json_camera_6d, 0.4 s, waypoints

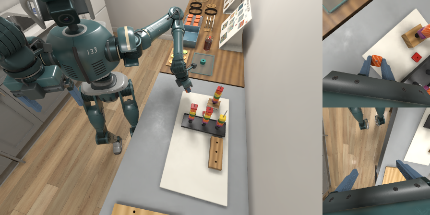R -302 -9 462, 1 58 81, 98 -15 9, 110. L 161 -115 956, 36 42 83, 36 76 -54, 28. Base. Camera 1659, -1 -58 -81
{"right": {"position": [-0.302, -0.009, 0.462], "rotation": [-0.179, -0.800, 0.573, 0.984, -0.153, 0.094], "gripper": 0.110}, "left": {"position": [0.161, -0.115, 0.956], "rotation": [0.861, -0.496, -0.116, 0.363, 0.758, -0.542], "gripper": 0.028}, "base": [0.000, 0.000, 0.000]}

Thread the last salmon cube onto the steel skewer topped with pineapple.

{"right": {"position": [-0.302, -0.009, 0.462], "rotation": [-0.179, -0.800, 0.573, 0.984, -0.153, 0.094], "gripper": 0.110}, "left": {"position": [0.196, -0.089, 0.867], "rotation": [0.765, -0.644, -0.008, 0.561, 0.673, -0.481], "gripper": 0.024}, "base": [0.000, 0.000, 0.000]}
